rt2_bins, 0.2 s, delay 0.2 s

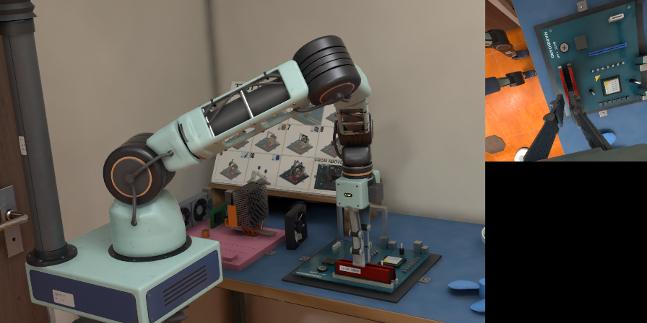R 473 -197 64, 0 -1 -100, 100 0 0, 12. Base. Camera -940 -894 726, 79 55 -27, 55 -83 -8

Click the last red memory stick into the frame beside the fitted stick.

0 129 130 131 128 127 125 233 128 128 128
